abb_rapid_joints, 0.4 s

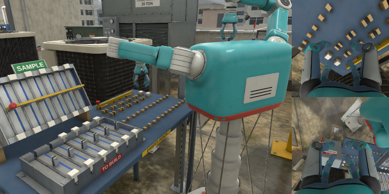R joints 134 74 -81 120 -40 97 166, 270 -197 397, 1 0 -100, 0 100 0, 40, tips 0 -27 123, 26 0 123, 0 26 123, -26 0 123. L joints 87 57 -84 92 -82 80 171, 504 247 114, 0 0 -100, -50 86 0, 60, tips 0 37 123, 36 0 123, 0 -37 123, -36 0 123. Torso joints 441. Base. Camera -651 765 488, 85 -40 -34, -43 -90 -1
T_ROB_R: MoveAbsJ [134.0,74.4,-81.3,119.5,-40.4,97.1,166.0], vmax, fine, tool0;
T_ROB_R: g_MoveTo 39.7;
T_ROB_R: Set_thumb [0.0,-26.7,123.1];
T_ROB_R: Set_index [26.4,0.0,123.0];
T_ROB_R: Set_middle [0.0,26.4,122.9];
T_ROB_R: Set_ring [-26.4,0.0,122.9];
T_ROB_L: MoveAbsJ [87.2,57.4,-83.9,92.0,-82.2,80.0,171.4], vmax, fine, tool0;
T_ROB_L: g_MoveTo 59.8;
T_ROB_L: Set_thumb [0.0,36.5,122.8];
T_ROB_L: Set_index [36.1,0.0,123.0];
T_ROB_L: Set_middle [0.0,-36.6,122.8];
T_ROB_L: Set_ring [-36.4,0.0,123.0];
Set_torso [441.5];
Set_base [0.0,0.0,0.0];

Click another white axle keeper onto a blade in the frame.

T_ROB_R: MoveAbsJ [134.0,74.3,-81.3,119.5,-40.3,97.1,166.1], vmax, fine, tool0;
T_ROB_R: g_MoveTo 40.3;
T_ROB_R: Set_thumb [0.0,-26.9,123.5];
T_ROB_R: Set_index [26.8,0.0,123.0];
T_ROB_R: Set_middle [0.0,26.8,123.0];
T_ROB_R: Set_ring [-26.8,0.0,123.0];
T_ROB_L: MoveAbsJ [88.2,40.1,-84.1,71.2,-82.7,80.4,167.8], vmax, fine, tool0;
T_ROB_L: g_MoveTo 59.9;
T_ROB_L: Set_thumb [0.0,35.9,122.9];
T_ROB_L: Set_index [36.0,0.0,122.9];
T_ROB_L: Set_middle [0.0,-36.9,122.6];
T_ROB_L: Set_ring [-36.5,0.0,122.9];
Set_base [-0.2,0.0,0.0];
